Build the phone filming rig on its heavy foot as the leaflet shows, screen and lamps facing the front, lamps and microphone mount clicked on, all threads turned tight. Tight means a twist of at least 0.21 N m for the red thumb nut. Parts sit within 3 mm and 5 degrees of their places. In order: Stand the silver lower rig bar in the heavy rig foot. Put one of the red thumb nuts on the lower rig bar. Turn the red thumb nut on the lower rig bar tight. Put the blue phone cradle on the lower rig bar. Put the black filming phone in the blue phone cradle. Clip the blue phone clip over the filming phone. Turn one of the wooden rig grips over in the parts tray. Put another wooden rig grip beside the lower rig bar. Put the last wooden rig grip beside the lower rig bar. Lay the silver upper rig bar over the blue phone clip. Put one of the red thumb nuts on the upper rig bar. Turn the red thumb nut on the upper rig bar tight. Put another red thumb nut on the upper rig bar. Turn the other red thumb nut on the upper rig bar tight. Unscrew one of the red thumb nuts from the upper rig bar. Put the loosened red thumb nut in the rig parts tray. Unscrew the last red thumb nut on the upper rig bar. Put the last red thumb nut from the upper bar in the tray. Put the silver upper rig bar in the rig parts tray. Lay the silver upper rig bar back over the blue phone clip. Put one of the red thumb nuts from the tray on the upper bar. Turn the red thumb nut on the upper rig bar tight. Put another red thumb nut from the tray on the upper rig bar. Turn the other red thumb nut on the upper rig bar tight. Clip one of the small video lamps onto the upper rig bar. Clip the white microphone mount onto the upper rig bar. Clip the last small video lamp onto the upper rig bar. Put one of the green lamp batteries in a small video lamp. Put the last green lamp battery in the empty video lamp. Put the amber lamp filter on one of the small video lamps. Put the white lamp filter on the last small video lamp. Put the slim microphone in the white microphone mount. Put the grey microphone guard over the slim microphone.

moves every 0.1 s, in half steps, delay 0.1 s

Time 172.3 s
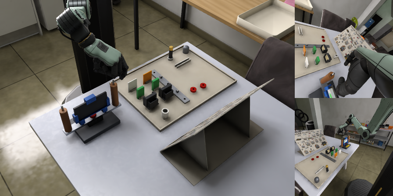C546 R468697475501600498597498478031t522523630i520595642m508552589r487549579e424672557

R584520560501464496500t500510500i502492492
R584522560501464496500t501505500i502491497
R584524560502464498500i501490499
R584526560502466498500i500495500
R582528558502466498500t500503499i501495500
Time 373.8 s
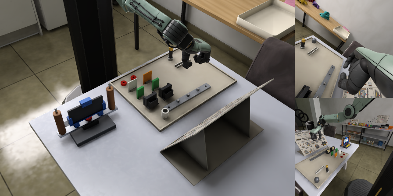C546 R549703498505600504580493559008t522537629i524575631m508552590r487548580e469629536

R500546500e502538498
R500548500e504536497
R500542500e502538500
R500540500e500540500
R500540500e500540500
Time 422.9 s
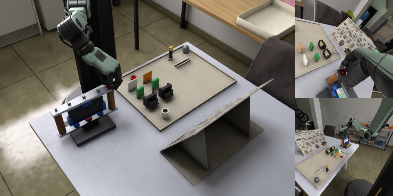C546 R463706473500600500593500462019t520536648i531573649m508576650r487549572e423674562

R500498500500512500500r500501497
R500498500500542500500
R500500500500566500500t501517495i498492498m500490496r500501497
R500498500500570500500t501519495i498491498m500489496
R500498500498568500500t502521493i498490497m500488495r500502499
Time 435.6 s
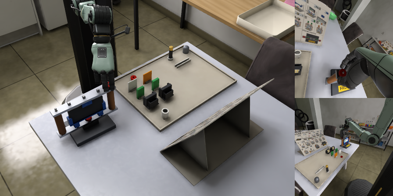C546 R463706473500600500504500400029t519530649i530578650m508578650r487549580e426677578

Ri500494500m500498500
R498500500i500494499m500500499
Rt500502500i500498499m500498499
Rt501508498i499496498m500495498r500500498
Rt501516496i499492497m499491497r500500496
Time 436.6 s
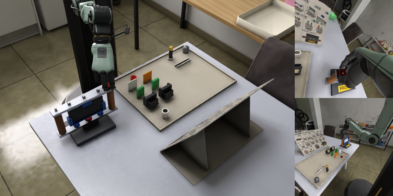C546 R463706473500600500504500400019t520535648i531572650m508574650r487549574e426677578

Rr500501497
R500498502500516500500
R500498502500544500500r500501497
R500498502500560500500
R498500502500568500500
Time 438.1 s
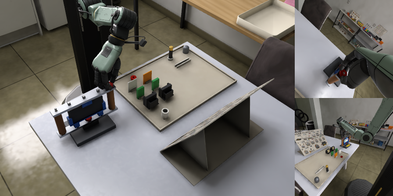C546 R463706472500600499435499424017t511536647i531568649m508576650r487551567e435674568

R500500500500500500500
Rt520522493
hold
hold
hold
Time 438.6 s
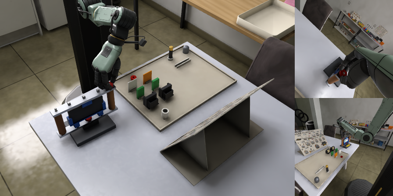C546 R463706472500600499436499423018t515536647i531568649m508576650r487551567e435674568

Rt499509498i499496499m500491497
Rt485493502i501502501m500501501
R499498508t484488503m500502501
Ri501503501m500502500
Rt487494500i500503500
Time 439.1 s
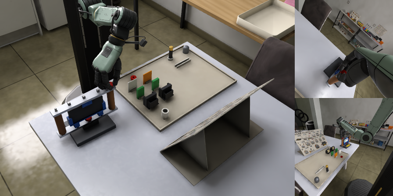C546 R464706472500600499435499424018t521536648i531569649m507578651r487551567e435674567

Rt494498499m500500499
Rt496495499i500506500m500504499r500500501
Rt501493500i500514500m501507499r500498506
Rt504495501i500515500r500497508
Rt505499502i499508501m500502500r500497508
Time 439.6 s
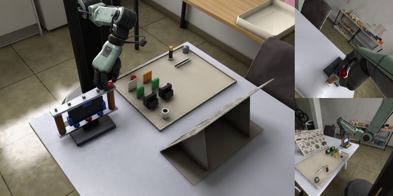C546 R463706473500600499435499424035t514528647i531580649m508584650r487550571e435674568

R498490500500504500500t504501501i500501501r500499506
R496472503502506500500m500499500r500500504
R501462518502498500500
R513464543500488500500t501500500r500500501
R522482567500482500500r500500501
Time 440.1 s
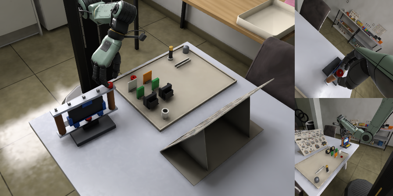C546 R464700475500600500435500424037t519528649i531584650m508584650r487548579e436674567

R529504583500476500500
R532524588500474500500
R532534588502474500500
R531540586502474500500
R529544585502474500500
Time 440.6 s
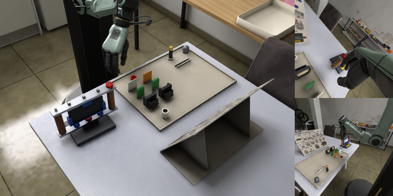C546 R472704498500600499454499411037t519528649i531584650m508584650r487548580e427677583

R529550583502476500500
R529554583502476500500
R528558579502476498500
R525564573502478498500
R522570565502482498500
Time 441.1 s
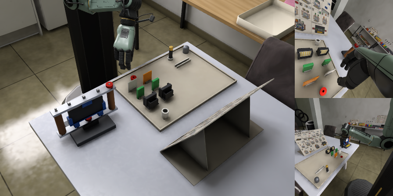C546 R480718520499600499476499403037t519528649i531584650m508584650r487548580e413677596

R520578554502484498500
R514582536502488500500
R507576517
R501560506
R500540500502500498500
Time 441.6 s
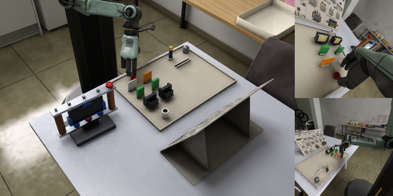C546 R483738531499600499486499401037t519528649i531584650m508584650r487548580e406677597

R498522500
R498508500
R500502500
hold
hold
R500512500
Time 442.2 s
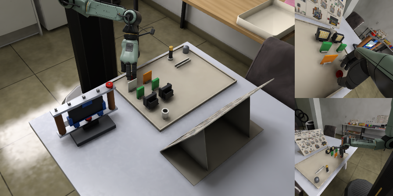C546 R483743531500600500486500401037t519528649i531584650m508584650r487548580e406677597

R502524498
R502524498
R500516500
R500508500
hold
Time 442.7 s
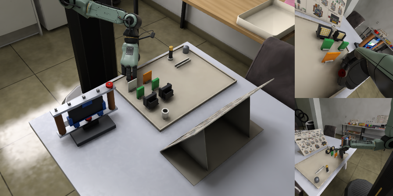C546 R484748530500600500486500401037t519528649i531584650m508584650r487548580e407677597

hold
Rt500502500i500497500m500498500
Rt500505500i500494500m500495500
Rm500495500
Rt500504500i500494500m500495500
Rt500504500i500494500m500495500
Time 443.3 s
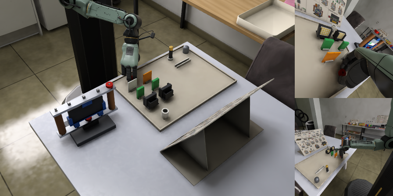C546 R484748530500600500486500401027t519533649i531578650m508579650r487548580e407677597

Rt500504500i500494500m500495500
Rt500500499i499498500m500499500
Rt500504499i499498499m500499499r500500499
Rt501509498i499497498m500497498r500500497
Rt501511497i499495498m500496498r500500496
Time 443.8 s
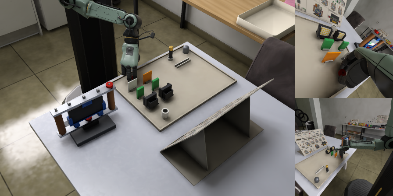C546 R484748530500600500486500401022t519534649i531574650m508576650r487548579e407677597

Rt501510498r500500496
Rt501510498m499495499r500500497
Rm499495498r500500497
Rr500500497
Rm500495498r500501497
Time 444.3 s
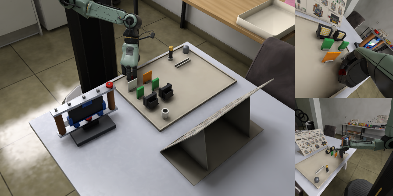C546 R484748530500600500486500401021t519535649i531574650m508576650r487548573e407677597

R500496500r500501497
R500480500
R498460500r500501498
R495438495500498500500
R490420487500496500500r500501498
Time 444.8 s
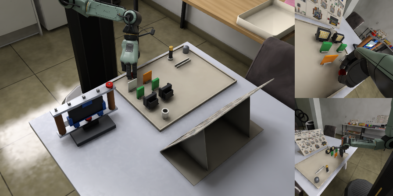C546 R483741530500600500486500401021t519535649i531574650m508576650r487550569e406677597

R482414474500492500500
R472416460500486500500r500502499
R462424449500484502500
R457434442500482502500
R454444438498480500500
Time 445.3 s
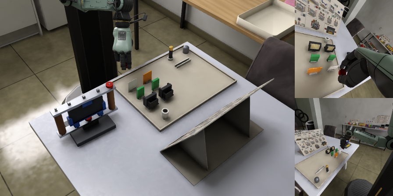C546 R476719520500600501498501400021t519535649i531574650m508576650r487552567e405676602

R454454438498480500500
R454462440498480500500
R456466438498482500500
R454470438498482502500
R452472437498480502500
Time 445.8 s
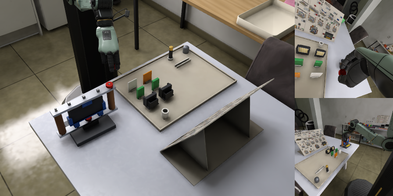C546 R463707503501600501517501401021t519535649i531574650m508576650r487552567e412677604

R451472433498478500500
R446474427498476500500
R442478422498476502500
R441480420500476502500t500510498
R441482418500474502500
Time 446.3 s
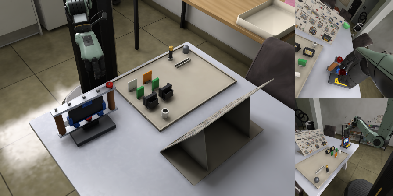C546 R448700483500600500538500408021t519535649i531574650m508576650r487552567e421678589

R439484418498474502500
R439486418498474502500
R439488418500474500500
R439492418500474500500
R439496418498476500500
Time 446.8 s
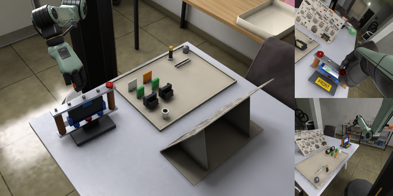C546 R431697460500600500561500421021t519535649i531574650m508576650r487552567e418674563

R441498420498476500500
R447502429498478502500
R454508440498482502500
R472514460498488500500
R485516480498494500500
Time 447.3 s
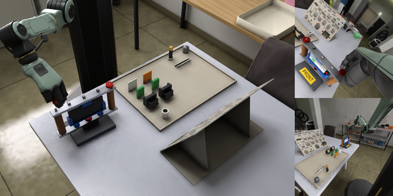C546 R417698441499600500576500435021t519535649i531574650m508576650r487552567e409663539

R495512495
hold
R500502502500500500500
hold
hold
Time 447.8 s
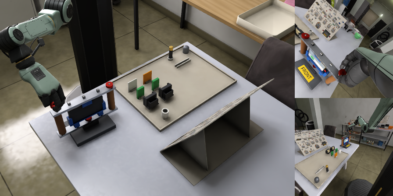C546 R416700440499600500577500437021t519535649i531574650m508576650r487552567e408662537

R502504500
R504510499500500502500
R502514500
R502514500
R500514500
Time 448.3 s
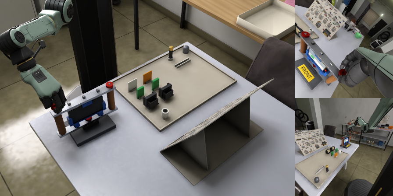C546 R416703439499600500577501437021t519535649i531574650m508576650r487552567e408662537

R500514500
R500510500
hold
hold
R500502500502500500500t500506498i500498499m500497499
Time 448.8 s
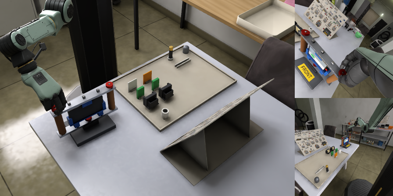C546 R416705439498600500577501437021t519535649i530574650m508576650r487552567e408662537

Rt500501500i500499500m500499500
Rt500499500i500501500m500501500
hold
Rt500499500i500501500m500501500
Ri500501500m500501500
Rt500496500i500504500m500504500
Rt501493500i500509500m500508500r500498505
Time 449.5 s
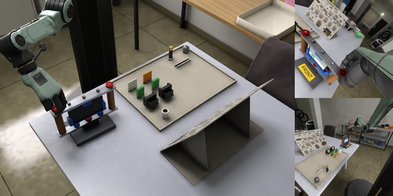C546 R416705439499600501577501437025t519533649i531576650m508578650r487552567e408662537

Rt501491500i500511500m500510500r500499506
Rt501492500i500511500m500509500r500499506
Rr500499506
Rr500498505
Rr500498504
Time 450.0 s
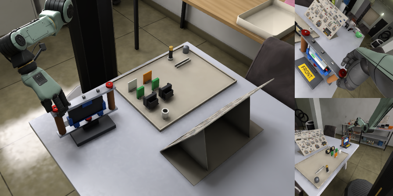C546 R416705439499600501577501437049t520522649i531590650m508590650r487550576e408662537

hold
R506500497
R516502485500500498500r500500501
R524502482499500496500
R526500496
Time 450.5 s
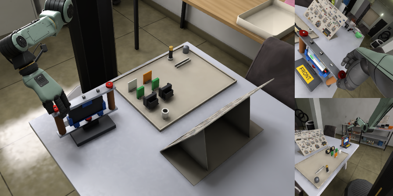C546 R418705438500600501577501437050t520521649i531591650m508590650r487548580e409661536

R527500506
R531500501t501505499
R531500491t501507499
R525500480t500509499
R514500472t498510499
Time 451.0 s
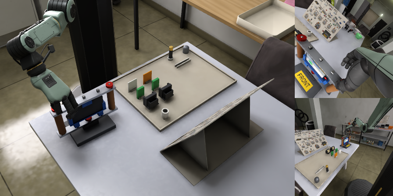C546 R425706437500600501577500437055t522516649i531591650m508590650r487548580e411662536

R501498467t496510499
R487498470t493507499
R476500475t491502500
R469500484t492497500
R467502499t493493501
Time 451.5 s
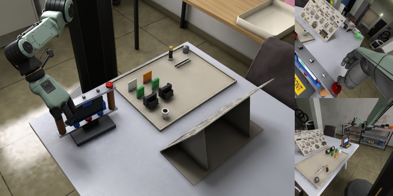C546 R425705430500600501577500437040t520532647i531591650m508590650r487548580e411657530

R469502511t496490501
R475502522t499489502
R484502529t502488502
R497502533t504490501
R509502531t506494501
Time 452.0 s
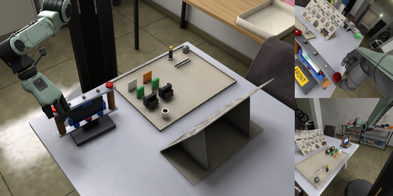C546 R418705434500600500577500437051t513521649i531591650m508590650r487548580e408658532

R520500523t507498500
R526500512t505501500
R528500500t504503500
R527502490t502504500
R521500481t500507499
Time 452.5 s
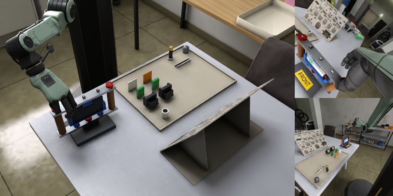C546 R424705438500600500577500437058t522514649i531591650m508590650r487548580e411662537

R512500474t498508499
R501498469t496508499
R487498470t493507499
R476500473t490504500
R467502483t489499500
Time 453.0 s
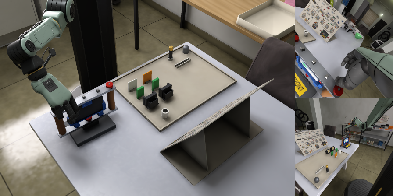C546 R426705431501600501577500436044t526528648i531591650m508590650r487548580e412658531

R463502498t491494501
R465502511t494490501
R475502522t497488501
R486502528t501488501
R499502531t504490501
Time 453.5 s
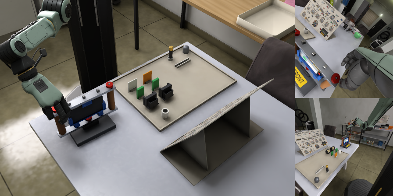C546 R419705432500600500577500437048t512524648i531591650m508590650r487548580e409658531

R508502529t506494501
R517500522t506498501
R524502513t505502501
R528500500t504503500
R527500490t502505500
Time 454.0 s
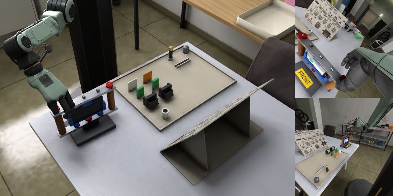C546 R423706438500600500577500437058t519514649i531591650m508590650r487548580e410662537

R521500481t501508499
R514500474t499510499
R503500469t497511499
R489500469t494509499
R476500473t490506499
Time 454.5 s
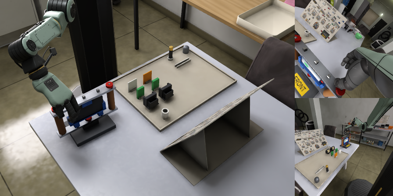C546 R427706433501600501577500436049t528523649i531591650m508590650r487548580e412659533

R467500483t489501500
R465502495t490495501
R465502509t494491501
R473502522t497489501
R486502528t501488501
